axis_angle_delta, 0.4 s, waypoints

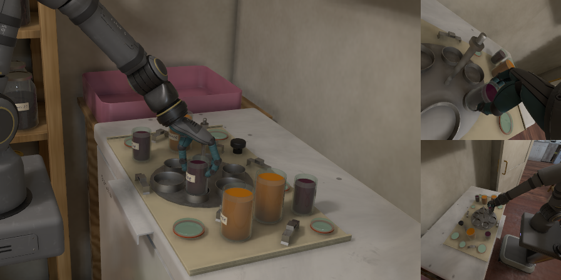R 460 -9 79, 0 0 -100, 80 -60 0, 38, tips 13 13 104, 18 65 105, 3 63 105. Base. Camera 71 -927 562, 38 84 -39, 92 -39 5

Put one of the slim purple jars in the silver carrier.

position: 0.0 0.0 -1.2; rotation: 0.72 -0.32 0.62 0.1; gripper: 2.3; thumb: 0.2 2.9 -0.8; index: -0.1 -2.0 -0.5; middle: 0.0 -1.2 -0.3
base: 0.0 0.0 0.0
